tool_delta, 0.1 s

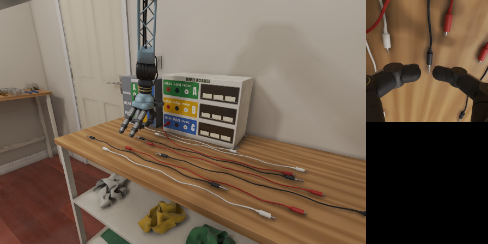R -185 331 848, -7 100 3, -47 -1 -88, 16, tips 0 -21 158, 30 125 157, 0 18 160, -30 125 157. Camera 1222, 1 33 94, 100 -3 0

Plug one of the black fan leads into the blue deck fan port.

R496507512500501498501t500500500i500500500m500500500r500500500
